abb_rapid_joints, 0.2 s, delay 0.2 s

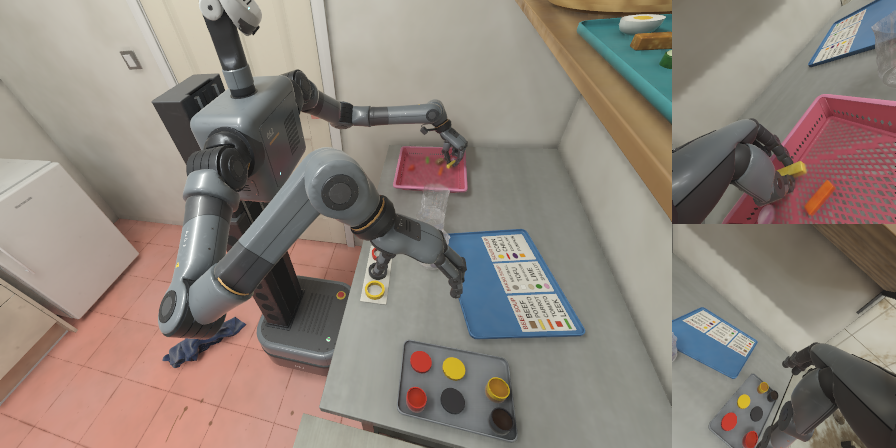R joints 11 66 17 129 67 -93 27, 501 -362 364, 1 0 -100, 100 8 1, 96, tips 17 -13 122, 29 106 123, 6 107 125, -18 107 121. L joints 14 47 -6 81 62 -59 -23, 602 447 52, 0 0 -100, -93 37 0, 1, tips 16 -34 123, 25 -59 124, 6 -44 66, -13 -41 58. Torso joints 699. Base. Camera 503 -676 780, -27 67 -69, 96 25 -13
T_ROB_R: MoveAbsJ [10.8,65.8,17.2,128.6,67.1,-93.5,27.4], vmax, fine, tool0;
T_ROB_R: g_MoveTo 96.0;
T_ROB_R: Set_thumb [16.9,-12.8,121.9];
T_ROB_R: Set_index [29.1,106.0,123.5];
T_ROB_R: Set_middle [5.6,107.0,124.6];
T_ROB_R: Set_ring [-18.0,106.8,121.1];
T_ROB_L: MoveAbsJ [14.2,47.5,-5.8,81.4,62.0,-58.8,-23.2], vmax, fine, tool0;
T_ROB_L: g_MoveTo 0.9;
T_ROB_L: Set_thumb [16.0,-34.2,122.9];
T_ROB_L: Set_index [24.6,-59.1,124.3];
T_ROB_L: Set_middle [5.6,-44.1,65.8];
T_ROB_L: Set_ring [-13.4,-41.2,58.0];
Set_torso [699.2];
Set_base [0.0,0.0,0.0];

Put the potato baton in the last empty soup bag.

T_ROB_R: MoveAbsJ [10.8,65.8,17.1,128.5,67.1,-93.4,27.4], vmax, fine, tool0;
T_ROB_R: Set_thumb [16.8,-12.7,121.9];
T_ROB_L: MoveAbsJ [9.2,47.5,-6.5,103.2,50.2,-65.5,-0.6], vmax, fine, tool0;
T_ROB_L: g_MoveTo 0.0;
T_ROB_L: Set_thumb [17.6,-40.4,121.1];
T_ROB_L: Set_index [23.7,-53.0,122.1];
T_ROB_L: Set_middle [5.6,-44.6,63.8];
T_ROB_L: Set_ring [-13.4,-42.1,56.7];
